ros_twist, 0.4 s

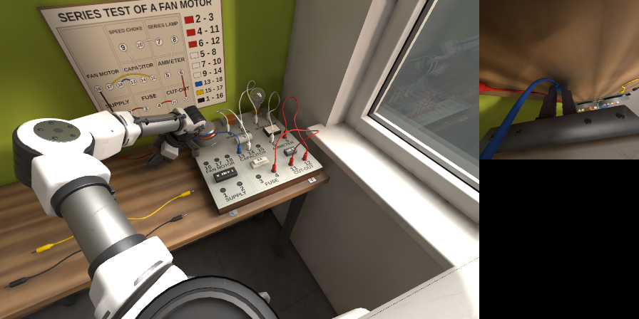R 813 75 16, 12 71 -70, -99 17 0, 11. Base. Camera 243 -28 567, 63 -24 -74, -35 -94 0

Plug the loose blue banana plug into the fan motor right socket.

twist: {linear: {x: -0.022, y: -0.065, z: 0.086}, angular: {x: -0.31, y: 0.05, z: 0.20}}
gripper: {position: 0.000}
cmd_vel: {linear: {x: 0.000, y: 0.000}, angular: {z: 0.000}}
